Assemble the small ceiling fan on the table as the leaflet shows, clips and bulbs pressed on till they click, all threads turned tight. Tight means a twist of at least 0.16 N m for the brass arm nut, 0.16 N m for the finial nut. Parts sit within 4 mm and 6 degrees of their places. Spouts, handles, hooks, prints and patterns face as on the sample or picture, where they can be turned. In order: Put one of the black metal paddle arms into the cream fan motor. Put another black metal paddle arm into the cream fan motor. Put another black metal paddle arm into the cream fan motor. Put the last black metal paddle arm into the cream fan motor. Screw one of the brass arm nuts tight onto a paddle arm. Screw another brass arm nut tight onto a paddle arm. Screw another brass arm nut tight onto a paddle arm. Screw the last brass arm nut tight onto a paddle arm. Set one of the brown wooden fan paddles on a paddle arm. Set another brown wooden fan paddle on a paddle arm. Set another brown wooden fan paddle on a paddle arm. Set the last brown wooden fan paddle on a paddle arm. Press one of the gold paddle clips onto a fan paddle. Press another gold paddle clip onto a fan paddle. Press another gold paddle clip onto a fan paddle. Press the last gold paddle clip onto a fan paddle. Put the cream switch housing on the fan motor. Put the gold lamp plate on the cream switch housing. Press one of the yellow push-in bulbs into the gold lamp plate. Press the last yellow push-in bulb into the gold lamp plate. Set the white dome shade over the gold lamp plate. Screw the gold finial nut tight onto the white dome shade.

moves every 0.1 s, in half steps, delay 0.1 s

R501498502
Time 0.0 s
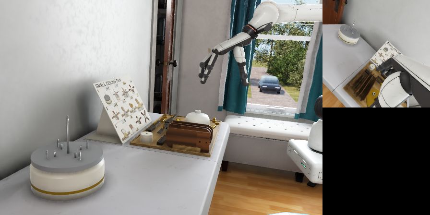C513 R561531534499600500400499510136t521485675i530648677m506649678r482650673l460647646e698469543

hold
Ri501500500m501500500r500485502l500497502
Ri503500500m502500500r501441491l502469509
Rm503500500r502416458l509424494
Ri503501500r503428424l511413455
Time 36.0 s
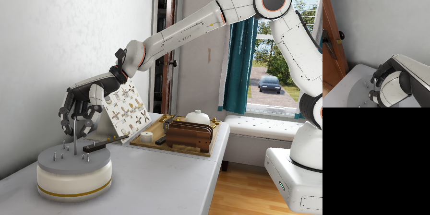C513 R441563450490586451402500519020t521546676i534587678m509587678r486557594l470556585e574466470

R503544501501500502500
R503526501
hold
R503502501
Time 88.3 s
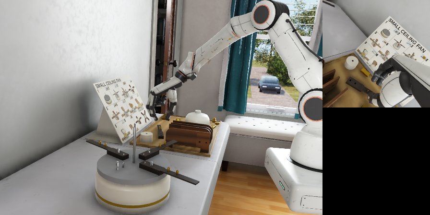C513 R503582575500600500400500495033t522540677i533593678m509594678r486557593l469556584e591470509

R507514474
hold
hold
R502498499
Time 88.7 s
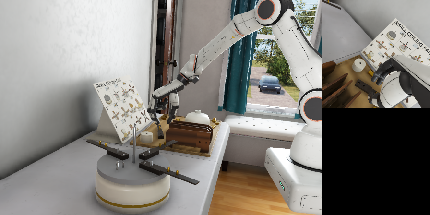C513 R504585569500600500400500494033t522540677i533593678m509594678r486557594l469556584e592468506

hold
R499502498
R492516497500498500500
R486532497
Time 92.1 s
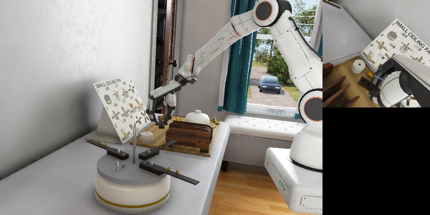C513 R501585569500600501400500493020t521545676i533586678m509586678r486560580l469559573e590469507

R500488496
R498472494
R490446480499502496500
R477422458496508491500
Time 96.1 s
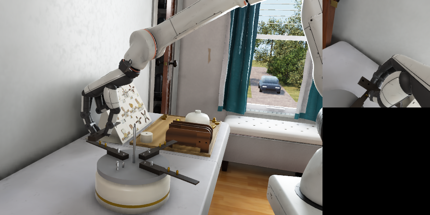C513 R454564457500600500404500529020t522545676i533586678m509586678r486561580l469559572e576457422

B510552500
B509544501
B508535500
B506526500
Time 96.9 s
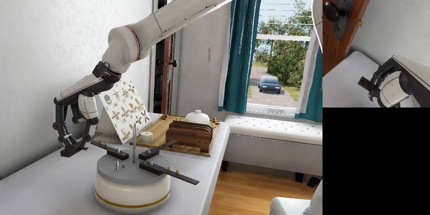C513 R446563431500600500404500529020t521545676i533586678m509586678r486561580l469559572e567457392

Rt501514497i499492498m499492497
hold
hold
hold
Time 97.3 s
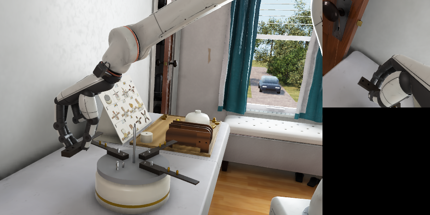C513 R446564431500600500404500529020t521544677i533585678m509585678r486561580l469559572e567457393

R503492501490510497500
R503486503480522493500
R497486510470536488500t501513496i499494497m500494497
R488488513463548482500i499494498
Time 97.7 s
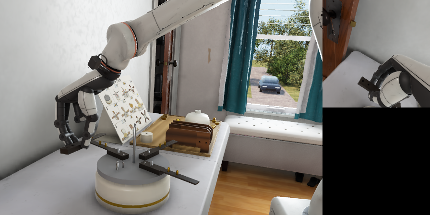C513 R447562431503599489408507540020t521544677i533585678m508585678r486561580l469559572e566457393

R477494518460556479500
R469496519463558478500t501514496i499493498
R462498519467560476500
R460498518472562477500t501514496
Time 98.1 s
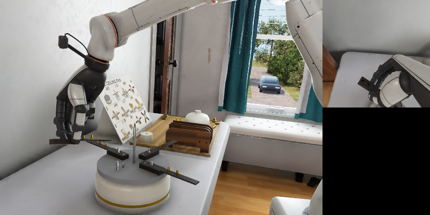C513 R441561434506591459435535568020t521544677i534585678m509585677r486561580l469559572e556463399

R462500517475562475500
R464500517477564475500
R470500512480564476500
R481500507483564474500
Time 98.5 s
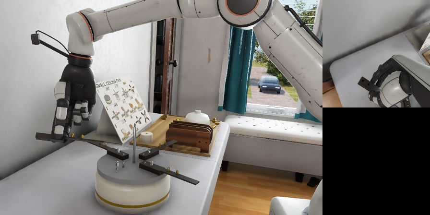C513 R432560437496581441481557580020t521545677i534585678m509586677r486561580l469559572e541476406

R493500503487566473500
R506500498489564472500
R520498490491566471500
R533500485495566470500
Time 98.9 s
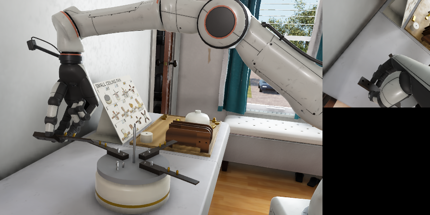C513 R431560437480577439532564570020t521545677i534585678m509586677r486561580l469559572e532486409

R546500480496564469500
R556500478498562468500
R563498475501562470500
R568498471505562468500
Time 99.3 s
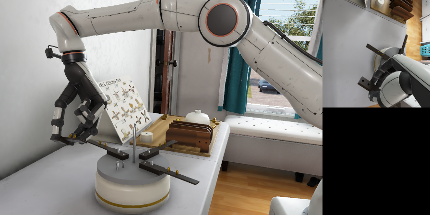C513 R440561434469581451574553541020t521545677i534585678m509586677r486561580l469559572e533486408

R574500469506562465500
R574502469506560465500
R572502470508562465500
R567502469511562463500
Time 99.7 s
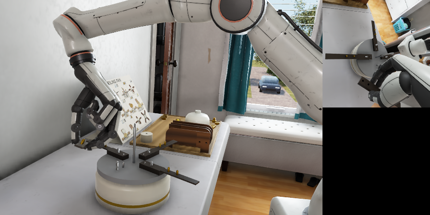C513 R454562429469591471595532501020t521545677i534585678m509586677r486561580l469559572e537479405

R559506470513560463500
R550508474513558463500
R539512480512556465500
R528514485511552468500
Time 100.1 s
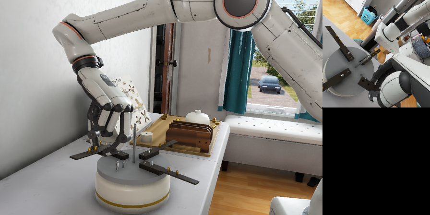C513 R466564424486599492591510459020t521545677i534585678m509586677r486561580l469559572e538477403

R517516489508536477500
R509516494506520487500
R506508498502508493500
R503502501499502498500
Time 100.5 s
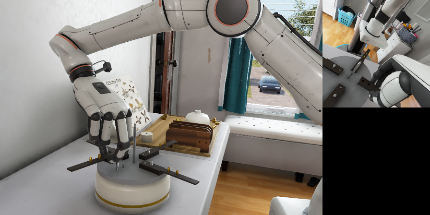C513 R470567423500600500579500438020t521545677i534585678m509586677r486561580l469559572e535481404

R503498501
hold
R502498499
R504508499
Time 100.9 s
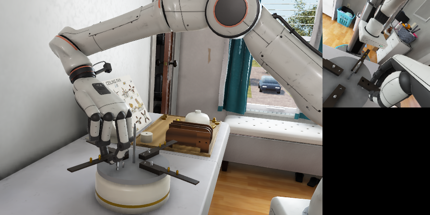C513 R470567423500600499578500438020t521545677i534585678m509586677r486561580l469559572e535481404

R506516498
R504516499
R502512499
hold
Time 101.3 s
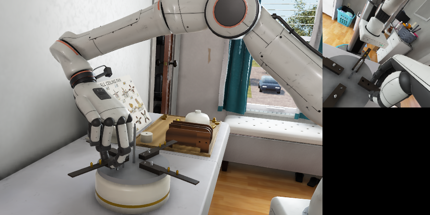C513 R470571423500600499578500438020t521545677i534585678m509586677r486561580l469559572e535481404

R503500501
hold
hold
R502508499
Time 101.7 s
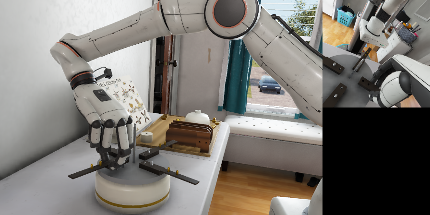C513 R470571423500600499578500438020t521545677i534585678m509586677r486561580l469559572e535482404

R502516499
R502518499
R502514499
R502508499
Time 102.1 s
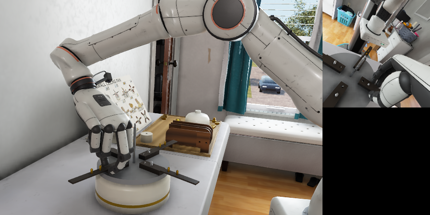C513 R470575423500600499578500438020t521545677i534585678m509586677r486561580l469559572e534482405

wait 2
Rt501510497i499494498m500495498
Rt500503499i500498499m500498499
Rt500499500i500501500m500501500
Rt500499500i500502500m500502500
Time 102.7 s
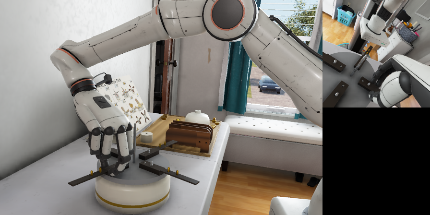C513 R470575423500600499578500438020t521544677i534585678m509586677r486561580l469559572e534483405

Rt500499500i500502500m500502500
Rt500498500i500502500m500502500
Rt500495500i500505500m500505500r500499502l500499502
Rt500496500i500505500r500500505l501497504
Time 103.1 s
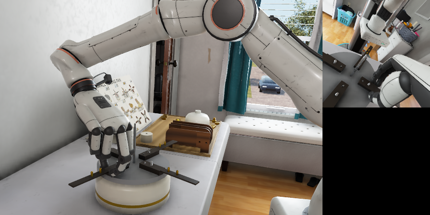C513 R470575423500600499579500438025t521542677i534588678m509588678r486561580l469559572e534483405

Rt500499500r500499506l501498507
Rr500495507l501499505
Rm500501500r500496506l500499503
Rr500498506l500500502
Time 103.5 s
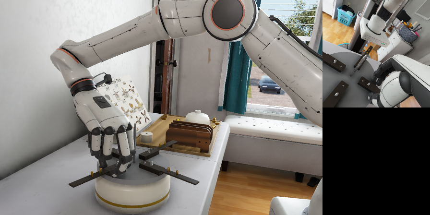C513 R470575423500600499579500438032t521539677i534593678m509593678r486559586l470556579e534483405

Rr500501505l500500502
Rr500500503l501500502
Rr500500502l501500502
Rl500500502
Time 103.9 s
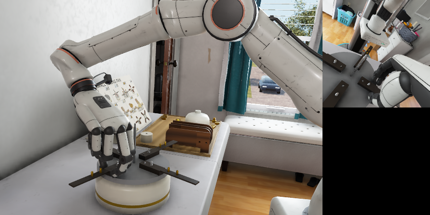C513 R470575423500600499579500438032t521540677i534593678m509593678r486557593l470556582e534483405

Rl500500503
hold
R502494499
R502480499
R503458501
R504424505501498502500
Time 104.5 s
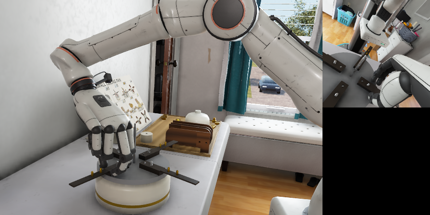C513 R470574423500600499578500438032t521540677i534593678m509593678r486557594l469556585e534482404

R504396511498496505500
R512380532490486513500
R523384553484474524500
R536400576478460537500
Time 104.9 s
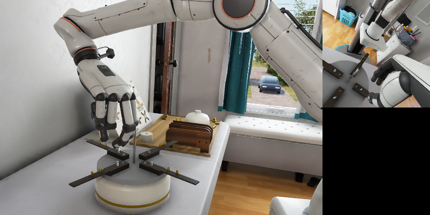C513 R471554426495600496582502442032t521540677i534593678m509593678r486557594l469556585e539477404

R548424589476450544500
R555448595477446546500
R557464596480444549500
R558480593486442551500
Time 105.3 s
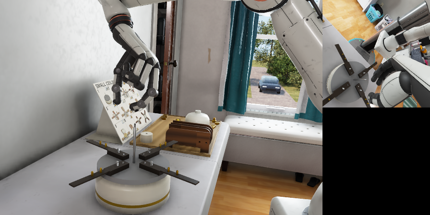C513 R479535443469591473593523471032t521540677i534593678m509593678r486557594l469556585e554467409

R559490591490442551500
R558498593496442551500
R556504592501442551500
R553508597507440551500
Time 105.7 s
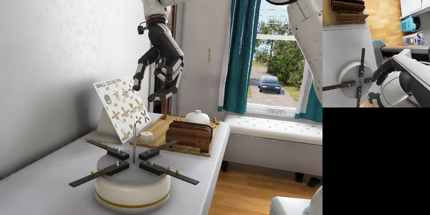C513 R491532461455572448582556507032t521540677i534593678m509593678r486557594l469556585e566463414

R549512601512440551500
R540518602517442549500
R534522609523442547500
R528524616528440545500
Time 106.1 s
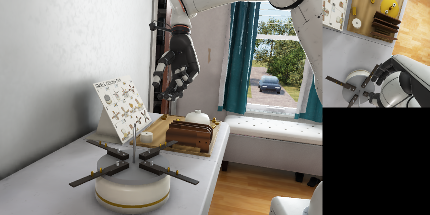C513 R501534482459559431544580541032t521540677i534593678m509593678r486557594l469556585e572465422

R521526619533442541500
R515530621537446539500
R511532625540446536500
R506534624544448530500
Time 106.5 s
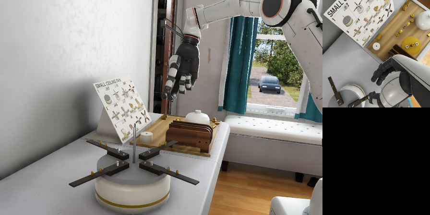C513 R507540507474564428494573568032t521540677i534593678m509593678r486557594l469556585e573474436

R503536621547452527500
R502542620550454523500
R503548617552456518500
R504552614555458513500
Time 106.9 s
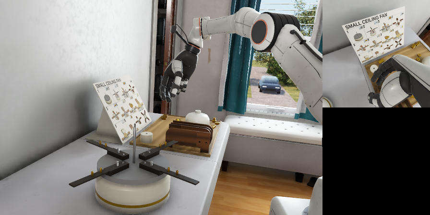C513 R509549535487582444453545576032t521540677i534593678m509593678r486557594l469556585e573490450

R507558609555460508500
R510570601555462504500
R512576590554468500500
R511578571545476499500
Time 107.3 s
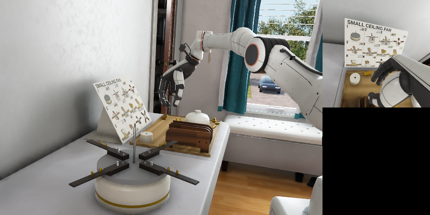C513 R512563560496597475427514567032t521540677i534593678m509593678r486557594l469556585e573504458

R511574549533484498500
R507560528521490498500
R502538510
R501520502504500500500
